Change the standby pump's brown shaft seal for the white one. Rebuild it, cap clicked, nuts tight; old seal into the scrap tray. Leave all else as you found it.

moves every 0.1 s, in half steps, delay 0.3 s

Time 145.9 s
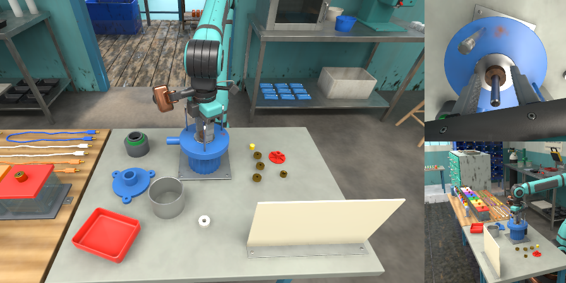C541 R495612385500600500554500416044

hold
hold
hold
R499490502
R499476502
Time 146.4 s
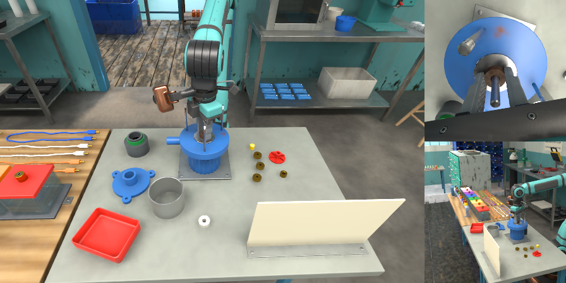C541 R496612385500600500554500416028

R499458502
R499442502
R501434503
R501426503
R501424503
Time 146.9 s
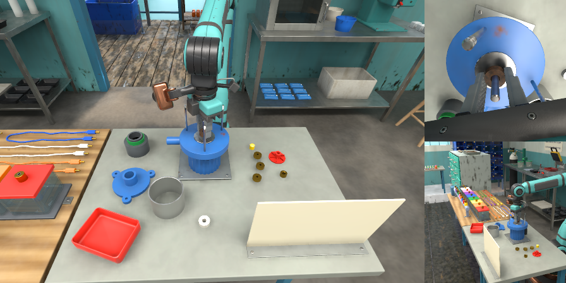C541 R495609385500600500554500416028

R499424502
R499424502498498499500
R500420500498492499500
R492426493500486500500
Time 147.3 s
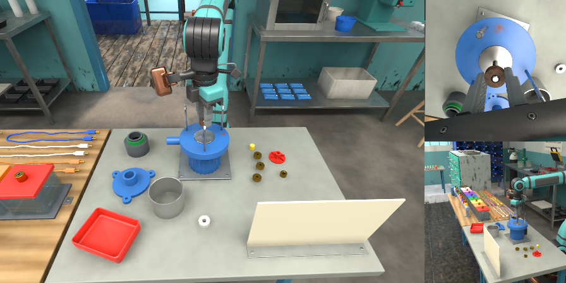C541 R496599385500600500554500416027

R482440482500482500500
R460458460500476500500
R440478436500472500500
R418498415500466500500
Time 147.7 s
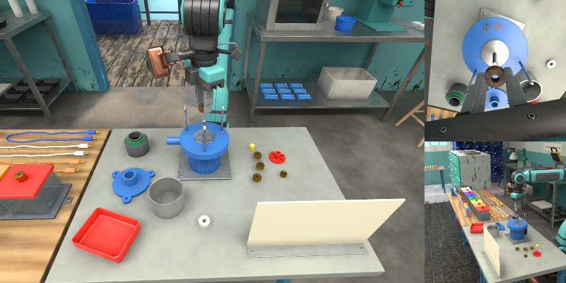C541 R495587384500600500558500418027

R407518399500462500500
R401534394499460502500
R399544394499458502500
R398554395499458502500
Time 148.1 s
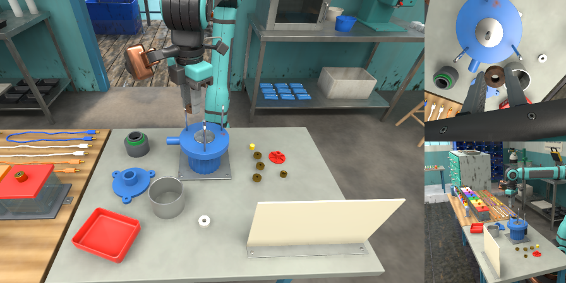C541 R486584374500600500570500428027

R400560396499458502500
R404568398499458502500
R405572400497458501500
R408578402498458499500
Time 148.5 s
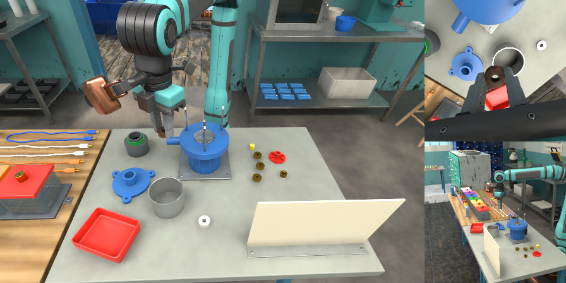C541 R470591357500600500584500446027

R409584405498458499500
R414592409500458500500
R418600415499458502500
R429606425499460502500
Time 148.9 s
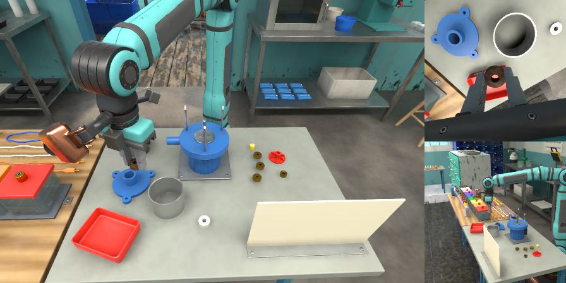C541 R455602341500600500594500467027

R441610437497462501500
R458602455497466501500
R473584472497474501500
R486556486500482500500
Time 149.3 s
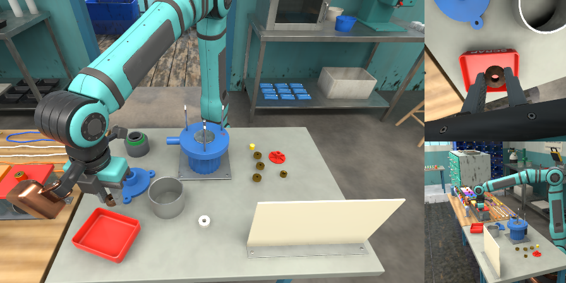C541 R442618327500600501599500489027

R495530496500490500500
hold
hold
hold
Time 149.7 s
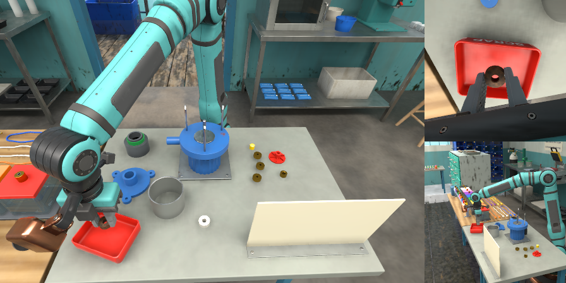C541 R437631322500600500600500503027

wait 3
R504496502
hold
hold
R504512502
R504528502
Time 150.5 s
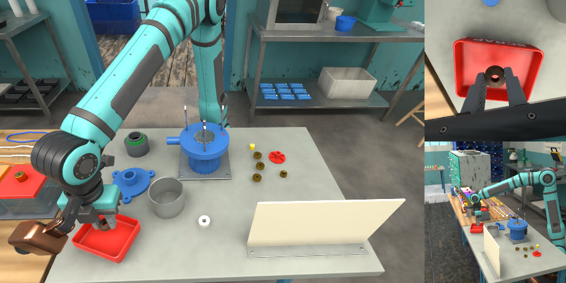C541 R437633322500600500600500504027

R504540502
R502542501
R501538503
R501530503
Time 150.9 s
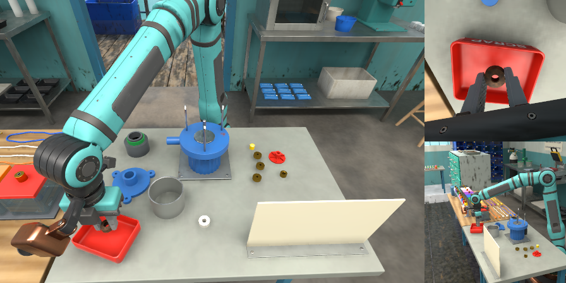C541 R438635322500600500600500504027

R501518503
R502508501
hold
hold
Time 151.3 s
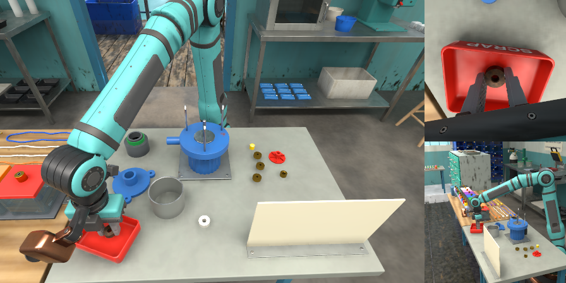C541 R438641322500600500600500504027

hold
R501498503500500500517
hold
hold
R502494501
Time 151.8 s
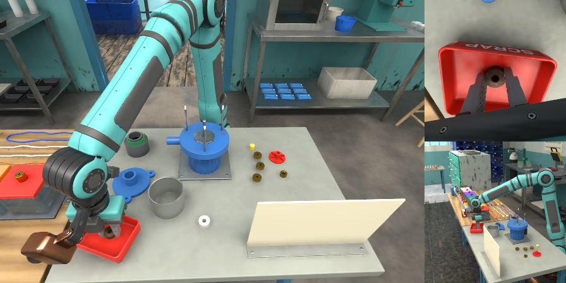C541 R438642322500600500600500504027

R502480501
R506460502
R520438504
R542420509
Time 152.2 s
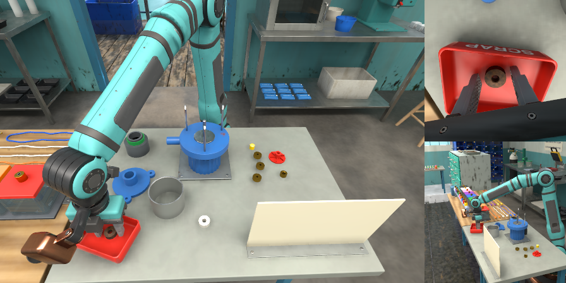C541 R438642322500600500600500504044

R577416512
R611422520
R637438524
R652454525
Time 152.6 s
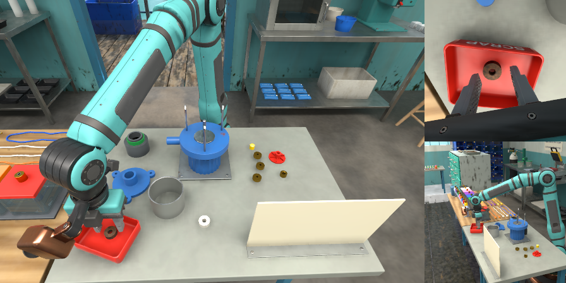C541 R440635322500600500600500504044

R660470527
R662484526
R662504526
R654520524
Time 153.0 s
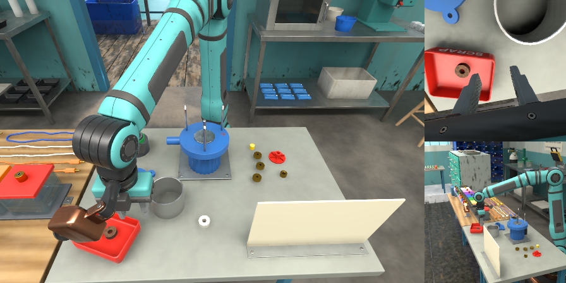C541 R459624325500600500600500504044

R630542521
R599556517
R563562511
R534556507
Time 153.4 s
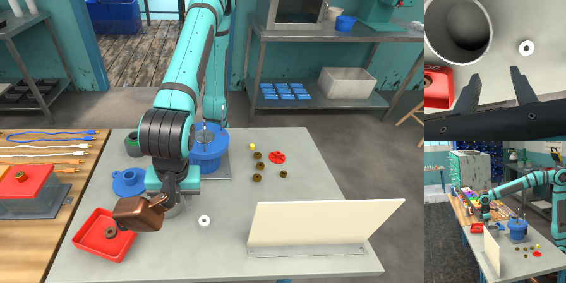C541 R484624329500600500600500504044

R514538503
R506520502
hold
hold
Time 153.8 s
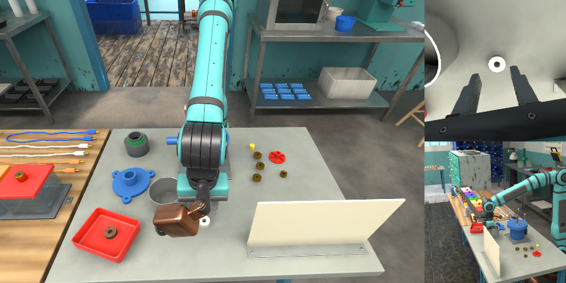C541 R497633331500600500600500504044

hold
R499508502
R499518502
R499530502
R499534502
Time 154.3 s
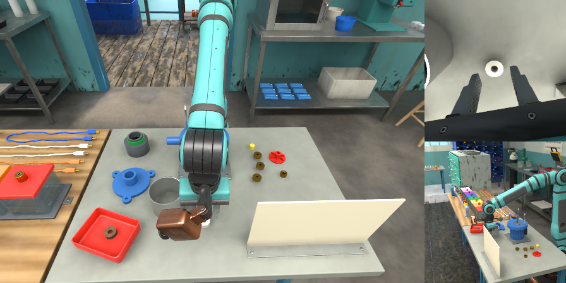C541 R497636331500600500600500504044

R499534502
R499530502499500502500
hold
hold
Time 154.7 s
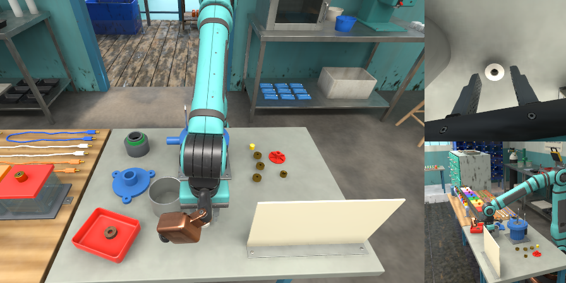C541 R497639331500600500600500504044

R501502503
hold
hold
hold
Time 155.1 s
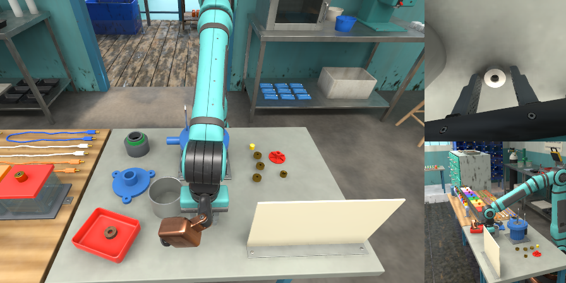C541 R497643331500600500600500504044

hold
hold
R497498501
hold
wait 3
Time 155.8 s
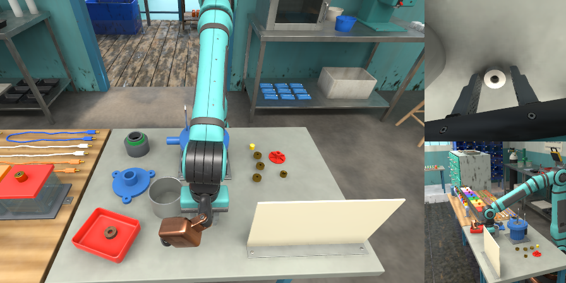C541 R497644331500600500600500504044

R501498503500500500473
hold
hold
hold
R500488500
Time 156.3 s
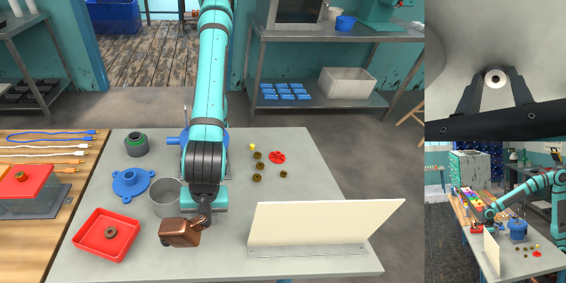C541 R497644331500600500600500504029

R499470502
R501440503
R500406506
R500378511
R499358517
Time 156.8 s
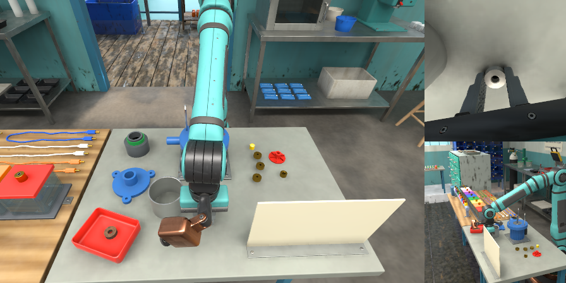C541 R497643331500600500600500504028

R500350526
R500348537
R498350551
R499354565
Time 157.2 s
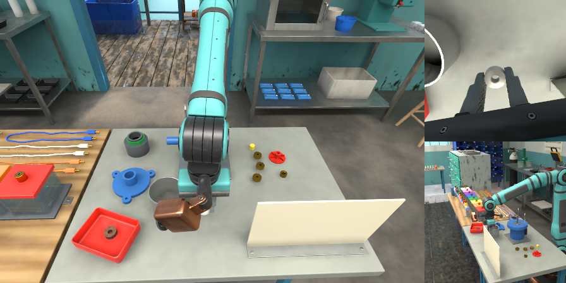C541 R497626332500600500600500504028

R497366581500504500500
R498378599500512500500
R498400616500534500500
R497422633500564500500
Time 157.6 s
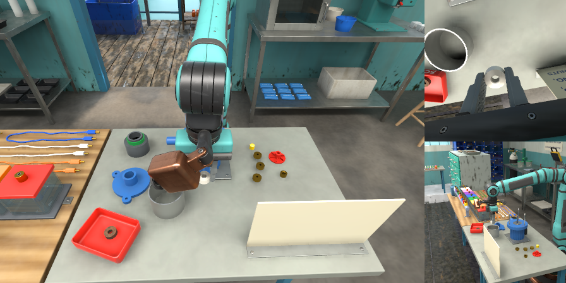C541 R497603339500600500600500504028

R497454646500592500500
R496486652500608500500
R496520641500612500500
R497552622503608499500
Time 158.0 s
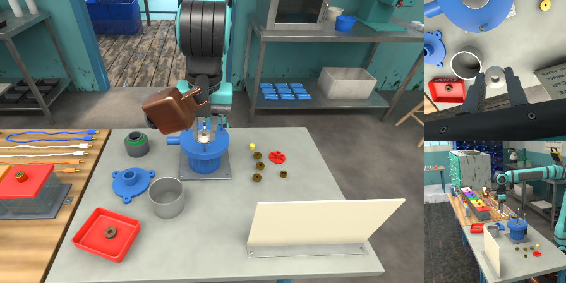C541 R496586356500600499599500489028

R498568590503590499500
R499568556502566501500
R499552528502540501500
hold
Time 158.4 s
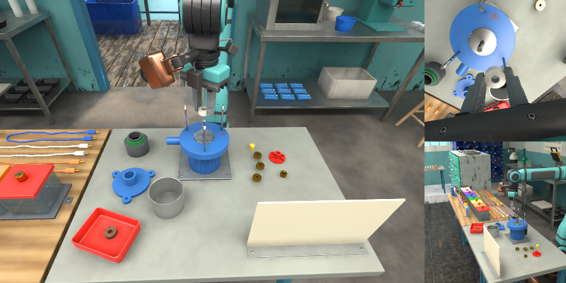C541 R496586378500600499577499436028

R500512504500508500500
hold
hold
hold
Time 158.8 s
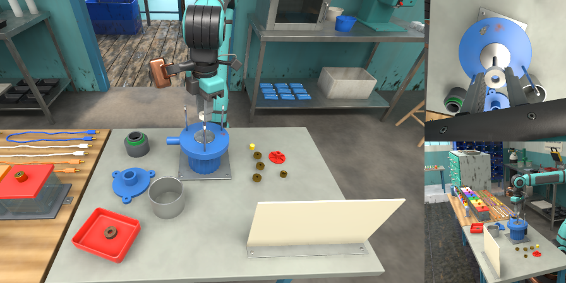C541 R496595385500600500554500416028

hold
R499504502
R499508502
R499512502
R499512502
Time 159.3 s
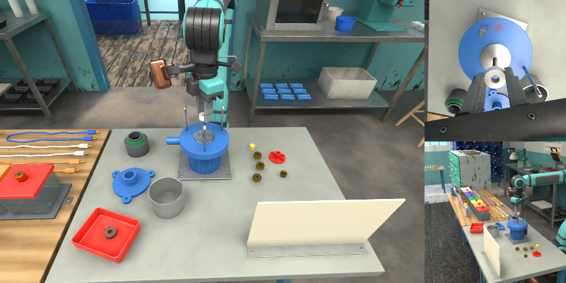C541 R496596385500600500554500416028

R500512500
R500512500
R500516500
R499516502
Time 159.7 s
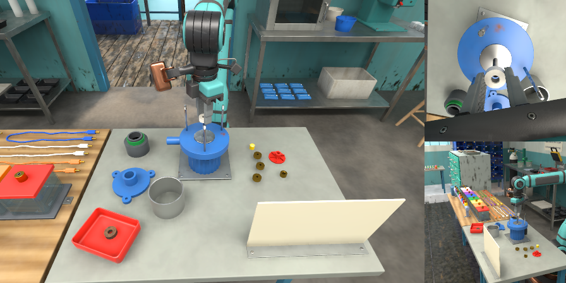C541 R496598385500600500554500416028

R501518503
R501520503
R501520503
R499520502
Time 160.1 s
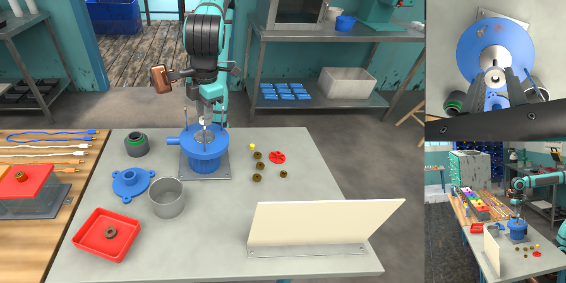C541 R496599385500600500554500416028

R500520500
R500520500
R500522500
R499520502
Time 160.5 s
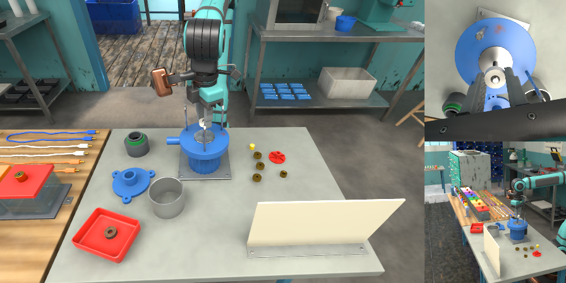C541 R496602385500600500554500416028

R499522502
R499520502
R499522502
R499520502
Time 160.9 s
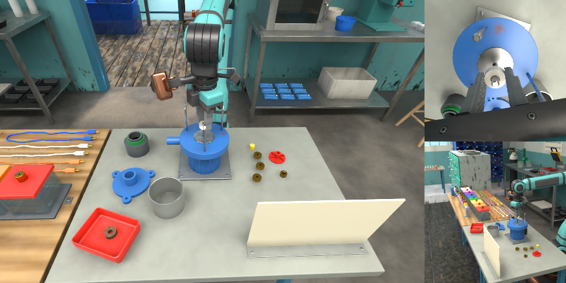C541 R496604385500600500554500416028

R499520502
R500520500
R500522500
R500522500
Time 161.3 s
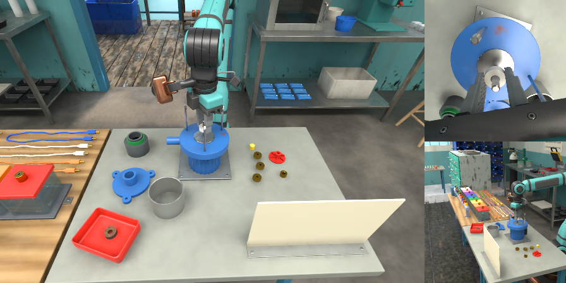C541 R496606385500600500554500416028

R501522503
R501520503
R501520503
R499520502
